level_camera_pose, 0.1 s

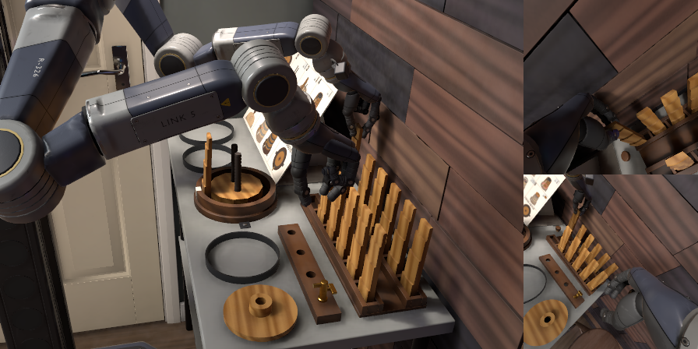R 94 429 695, 0 100 0, 84 0 54, 26, tips 15 26 124, 24 67 125, 6 67 125, -10 40 66, -21 39 59. L 225 510 1093, 0 100 0, -98 0 -21, 4, tips 14 -36 124, 24 -54 126, 6 -56 126, -10 -40 59, -21 -41 54. Base. Camera 703, 1 50 87, 100 -3 0
R523607424500600500584500554026t500500500i500500500m500500500r500500500l500500500 L556627523500600500402500479004t500500500i500500500m500500500r500500500l500500500 B500500500

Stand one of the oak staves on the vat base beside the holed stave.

R523607424500600500584500554025 L548626526500600500401500486000t503481493i497510496m499509495r500500499l500500498
